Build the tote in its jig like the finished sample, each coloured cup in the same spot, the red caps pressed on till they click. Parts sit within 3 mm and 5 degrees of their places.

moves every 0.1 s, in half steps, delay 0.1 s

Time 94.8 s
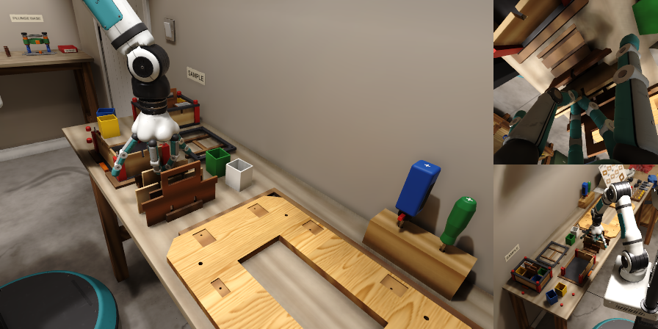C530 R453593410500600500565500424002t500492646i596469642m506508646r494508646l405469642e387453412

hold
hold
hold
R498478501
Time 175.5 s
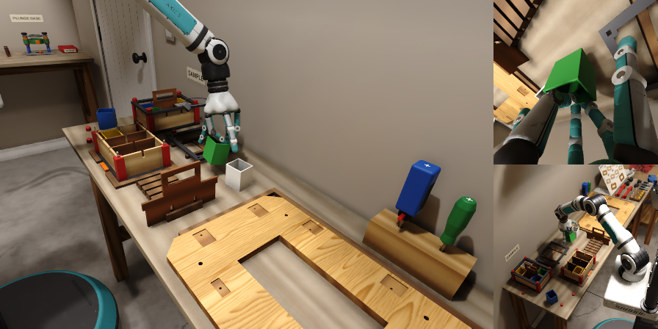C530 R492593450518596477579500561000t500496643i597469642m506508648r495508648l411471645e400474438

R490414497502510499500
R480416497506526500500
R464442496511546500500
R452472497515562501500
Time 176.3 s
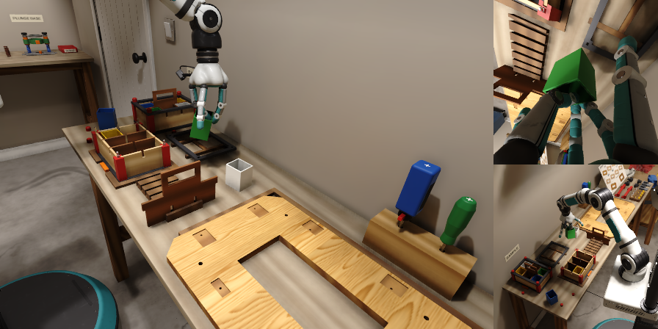C530 R478576449505598483600495501000t500496643i597469642m506508648r495508648l411471645e391460433

R447498497507570502500
R448498494505570502500
R448498494504570505500
R449498496503570507500
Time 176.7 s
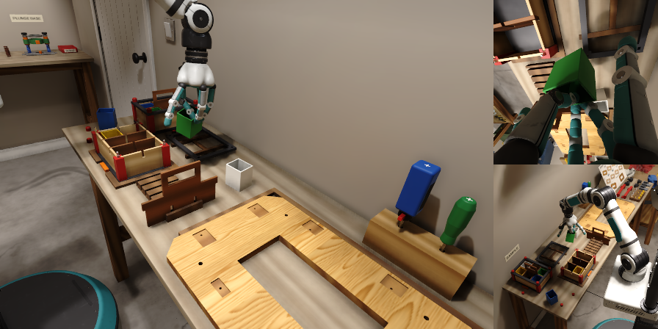C530 R467576448496599487587497451000t500496643i597469642m506508648r495508648l411471645e388456432

R449498496501572508500
R447498497498572507500
R447498495497570508500
R447498497495568508500
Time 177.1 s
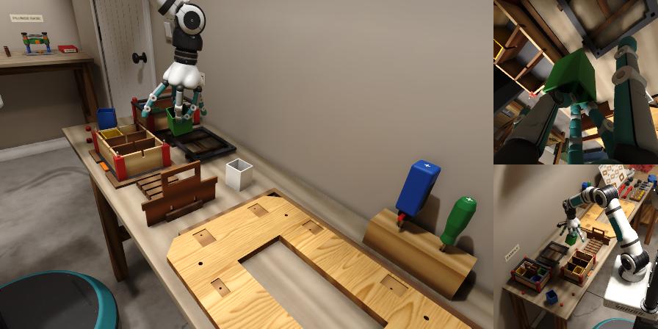C530 R456576448485599492550501413000t500496643i597469642m506508648r495508648l411471645e386453430

R449498496494570511500
R449498496492570512500
R449498496490568512500m483477478r518473474
R448498494487568511500
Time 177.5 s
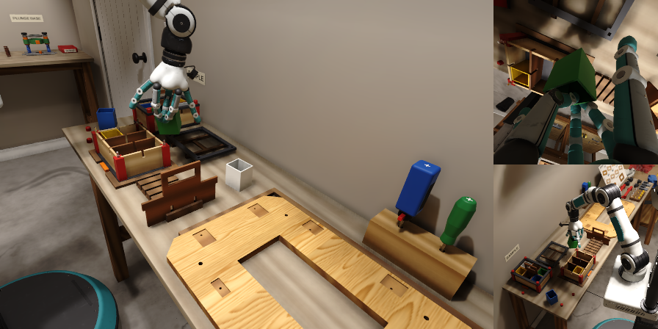C530 R445576447475597497501497400000t500496643i597469642m506508648r495508648l411471645e383451428

R447500495486568514500
R449500496484566515500
R452504497484564515500
R458512497485554512500
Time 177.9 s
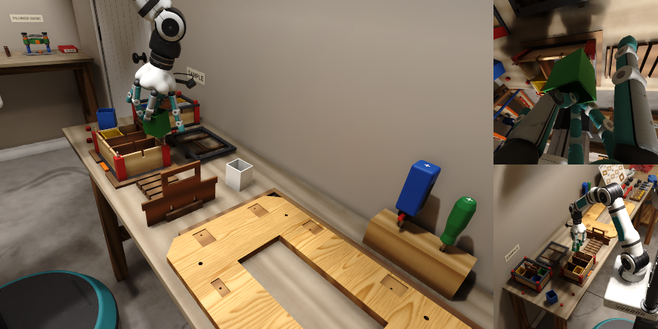C530 R434576447465594502454484413000t500496643i597469642m506508648r495507648l411471645e382449427

R469522497488538509500
R481526496492522507500
R490520497497510503500
R497510499
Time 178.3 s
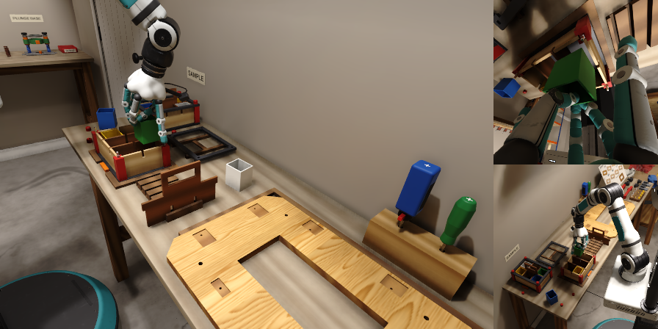C530 R428581446460591504435474429000t500496643i597469642m506508648r495507648l411471645e384451427

Rm483478479
R497500499
hold
hold
hold
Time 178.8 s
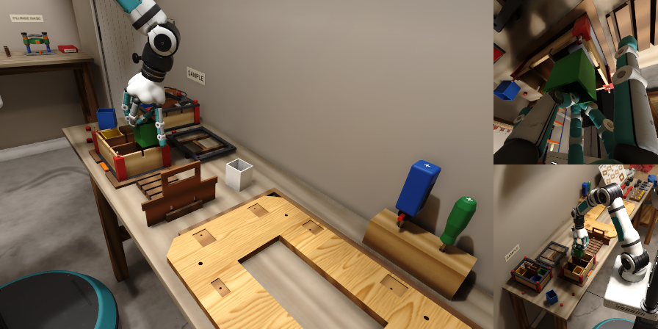C530 R428582447460591504435475429000t500496643i597468642m506508648r495507648l411471645e384451427

R499500498
R497504499
R497506497
R497508497
R499508498
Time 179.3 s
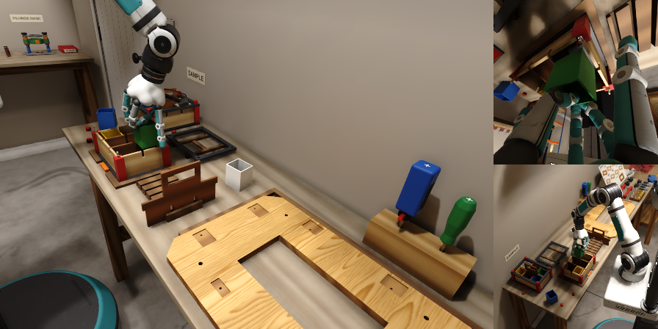C530 R428583446460591504435475429000t500496643i597468642m506508648r495507648l411471645e385452427

R499508498
R497506499r518472473
R497502499
hold
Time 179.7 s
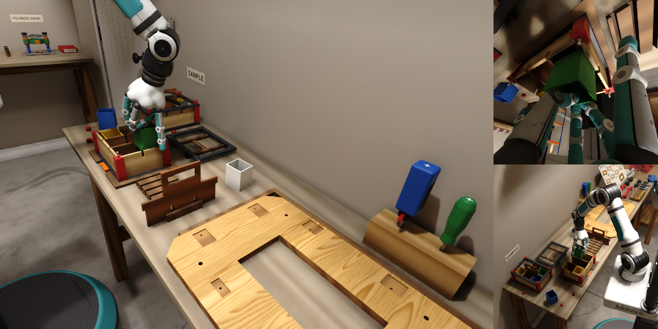C530 R428585446460591504435475429000t500496643i597468642m506508648r495507648l411471645e386453427

hold
R497514499
R498532501
R500544500
R500548500
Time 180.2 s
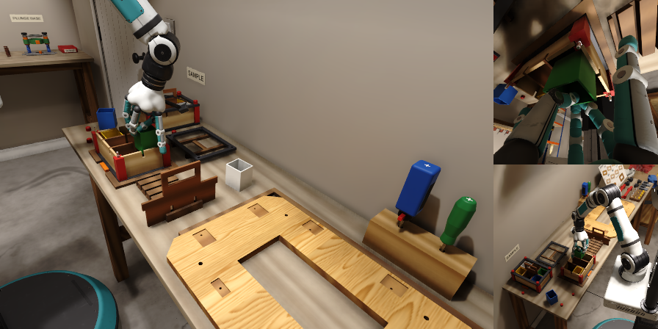C530 R428589446460591504435475429000t500496643i597468642m506508648r495507648l411471645e388455428

R499548498m484478480
R500542500
R500528500499500498500
R498514501
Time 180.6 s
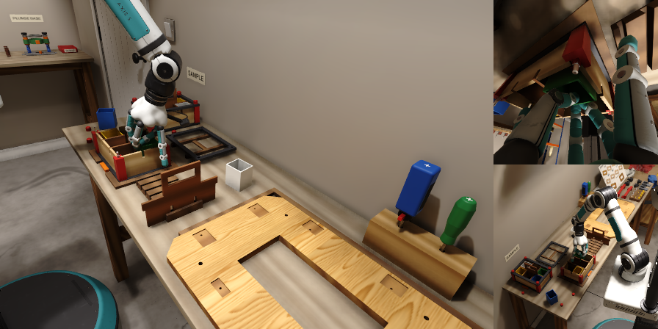C530 R428600447460591504435475429000t500496643i597468642m506508648r495507648l411471645e394461429

R498504501
R497500499
hold
Rr519472472
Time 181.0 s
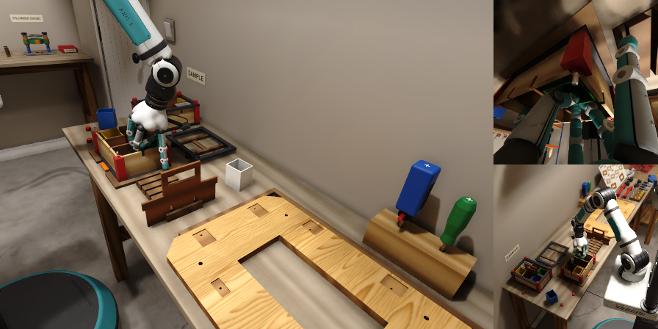C530 R428601447460592504435475429000t500496643i597468642m506508648r495507648l411471645e394462430

hold
hold
R499500498
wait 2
Rt500517487i502500499m487483486r515477480
Rt500506496i501500500m495494496r506492494
Rt500499500m500501500r500501500
hold
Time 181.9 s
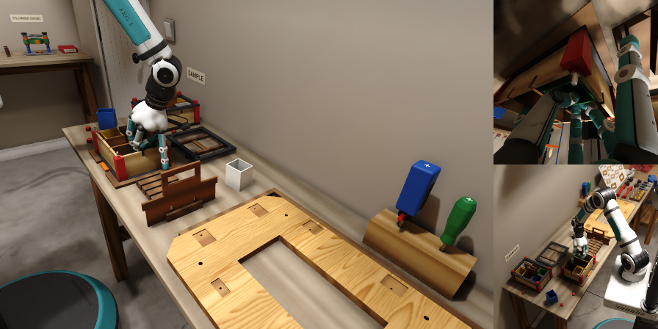C530 R428601447460592504435475429002t500495644i598469642m506510649r494509648l411471645e394462429

Rt500499500i499500500m500500499r500500499
Ri499500501m500500499
R497500499t500497500i499500501m501501499r499501499l498500499
Rt500495500m502502499r498502499
Ri501500499
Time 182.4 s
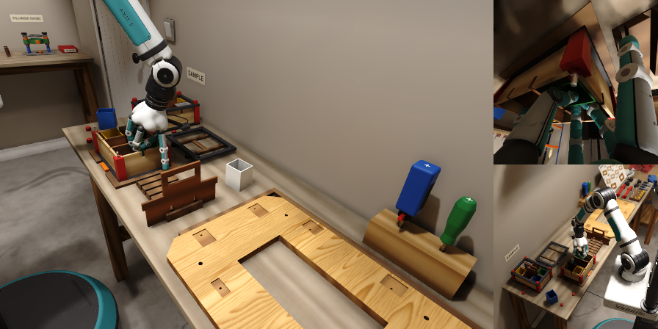C530 R428601447460592504435475429007t500492644i597468642m508511648r493510648l411471645e394462430

Rt500497501i505498496r499502500l493498496
R498494501t500498502i506498496l488496493
R498478501t500498502i513496490m500500499r500500499l487496492
R499458498500498500500i510497492m499499499l488496492
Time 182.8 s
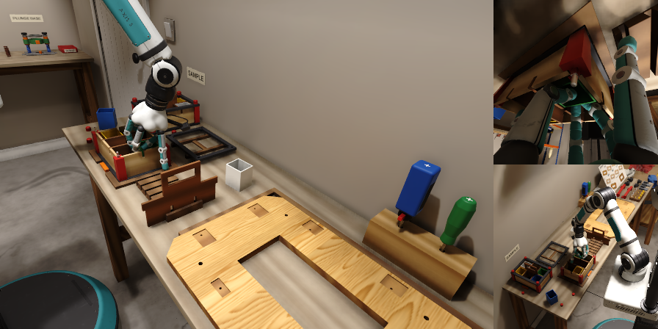C530 R428601447460592504435475429012t500488645i599468641m509512647r491512647l402468640e393461429

R507438497504488499500t500499501i506498495l490497493
R520430497509476495500i510497491l492497493
R536448495515458490500t500499500
R548474492519444488500l498499498
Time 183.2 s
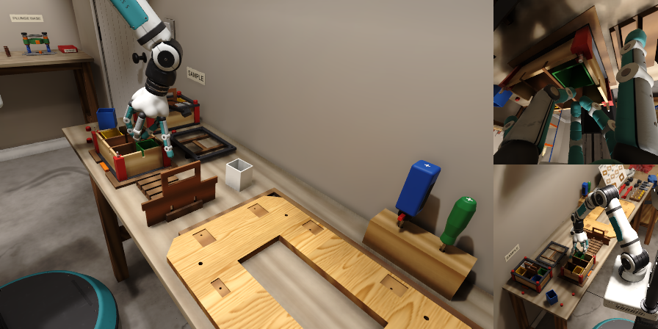C530 R432588446463593503444480420012t500487647i607466635m508512646r492512646l390464632e388455428

R555492492519438488500i505498496l498499498
R555498492519436488500i502499498l496499496
R553498493517436487500i502499498
R553496493517436487500l496499496
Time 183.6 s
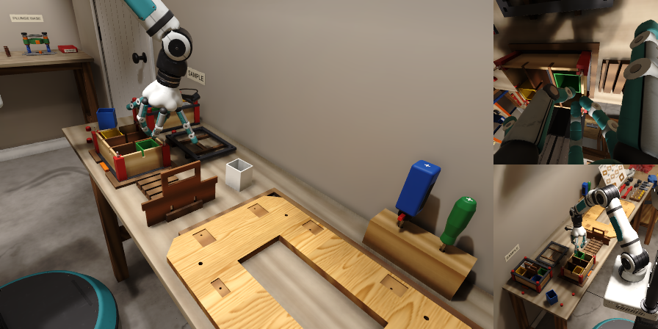C530 R444587445470595501485496401012t500486646i611464630m508512646r492512646l390464632e390457428

R553498493515434488500l496499496
R555498492513434489500
R554498494513434489500
R553498493511434489500
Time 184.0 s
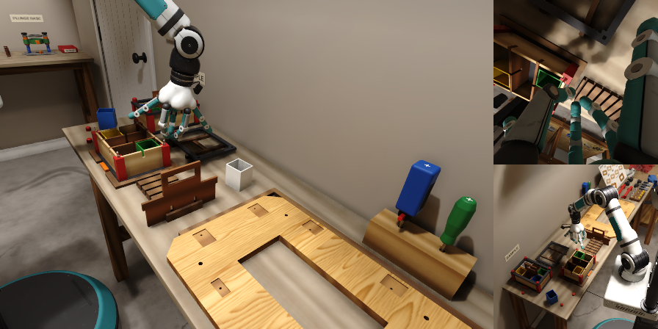C530 R456586443478597498533506406012t500486646i613463629m508512646r492512646l390464631e393461428

R553498493509434490500
R553498493506432489500
R553498493506432489500
R553498493505434492500
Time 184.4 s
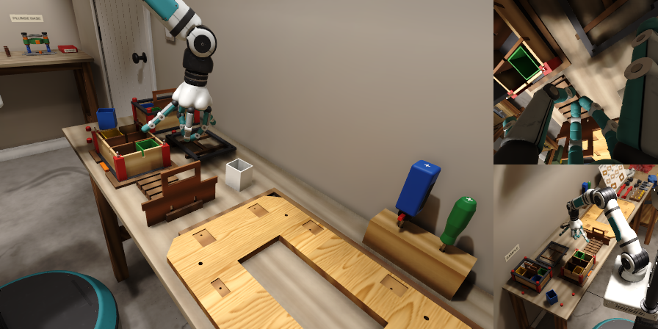C530 R468586442486599496575507434012t500486646i613463629m508512646r492512646l390464631e396464428

R553498493503434492500
R553498493501432491500
R553498493501432491500
R553496493499432492500
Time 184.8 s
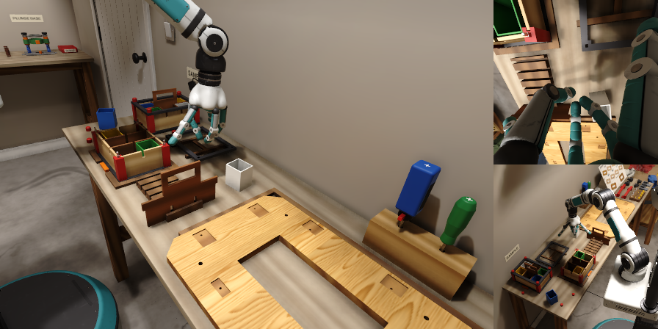C530 R480586440495600493598504478012t500486646i613463629m508512646r492512646l390464631e400469428

R553496493497432493500
R553498493495432493500
R553498493495434493500
R551500493493434494500
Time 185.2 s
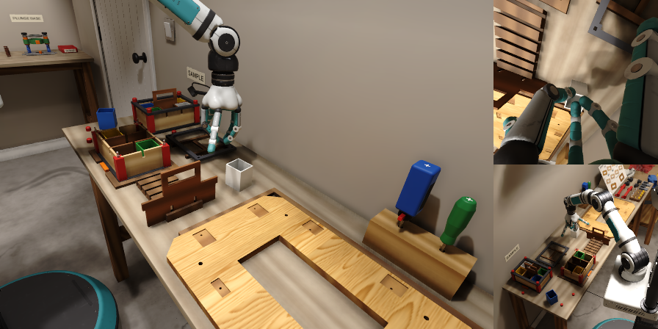C530 R493586439503600491596499528012t500486646i613463629m508512646r492512646l390464631e403475428

R549502494492436495500
R545508495492440497500
R535516495494456496500
R520524497497472497500
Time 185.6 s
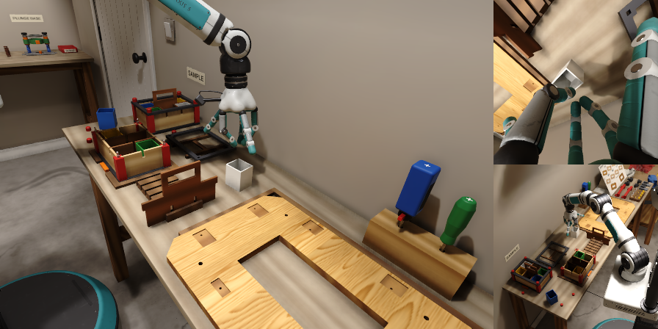C530 R504588438511599489574500567012t500486646i613463629m508512646r492512646l390464631e407482428

R508520499497486499500
R502514499497494499500
R498504501
hold
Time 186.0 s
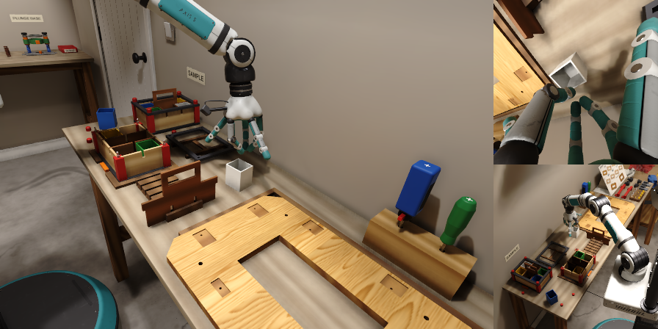C530 R506592437513598488567501574012t500486646i613463629m508512646r492512646l390464631e408485428

hold
hold
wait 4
R500510496
R503526492
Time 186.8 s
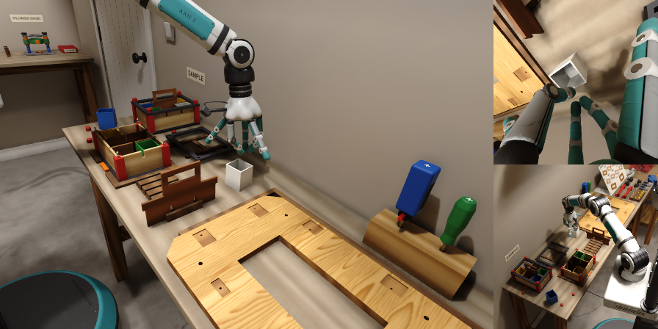C530 R506592437513598488567500574012t500486646i613463629m508512646r492512646l390464631e408485428

R503536492502502499500
R502536495
R501528497
R499516498
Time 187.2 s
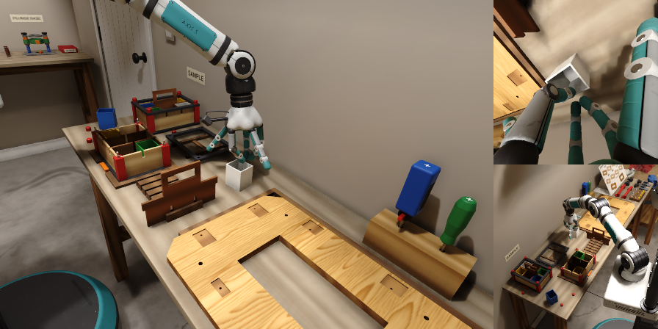C530 R507600436513599489568500574012t500486646i613463629m508512646r492512646l390464631e410491428

R496506500
R496500500
hold
hold
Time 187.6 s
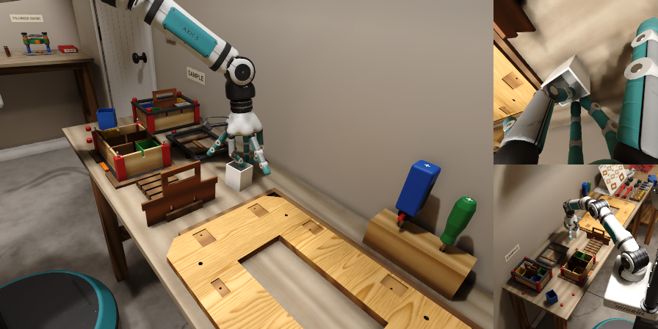C530 R507602436513599489568500574012t500486646i613463629m508512646r492512646l390464631e410491428

Rt500503500m498497500r501498500l498499498
Rt500504500m497496500r502497500
Rt500505500m497496500r502497500
Rt500505500m497496500r503496500
Rt500505500m496495502r503496500
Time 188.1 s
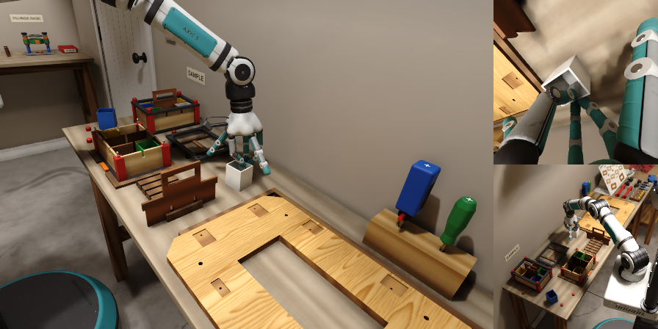C530 R507602436513599489568500574005t500491647i613463629m506508647r493509647l389464631e410491428

Rt500499500r504496500
Rt500506497m495494495r505495497
Rt500518488i498501502m488485485r511487489l501500500
Rt500528479i495502505m483478477r516481481l503501503
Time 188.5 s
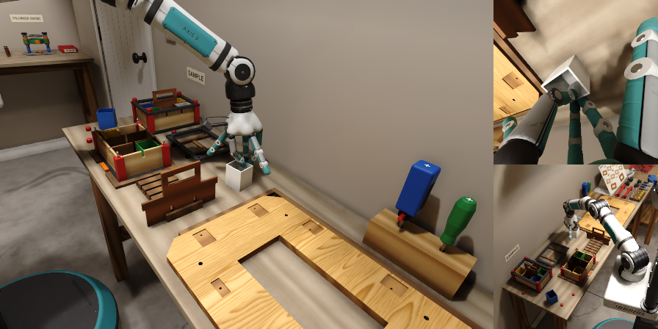C530 R507602436513599489568500574001t500492647i612463630m506506649r494506647l390464632e410491428

Rt500529475i493502506m481476475r517478478l506502505
Rt500529477i493502506l505502504
Rt500528478i494502505m482476477l505502504
R497486499i494502505l505502504
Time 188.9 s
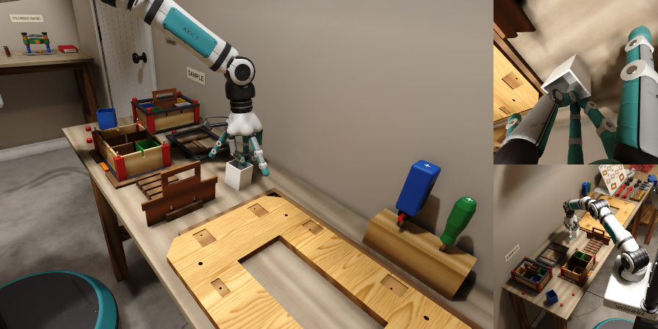C530 R507602436513599489568500574000t500494646i605466636m505506648r494506646l397466637e410491428

R497466499
R497458499
R496466501
R498478501
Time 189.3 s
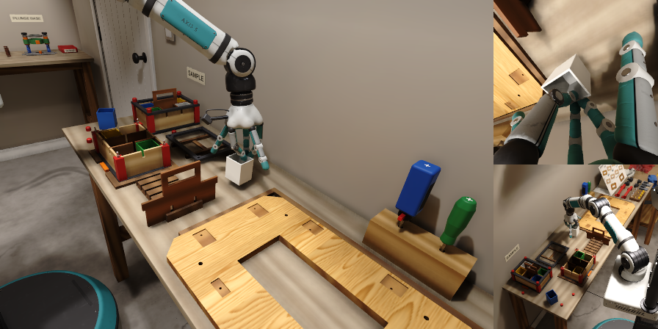C530 R507596436513599489568499574000t500494646i601467640m505506648r494506646l400468640e409487427

hold
hold
hold
R497476499
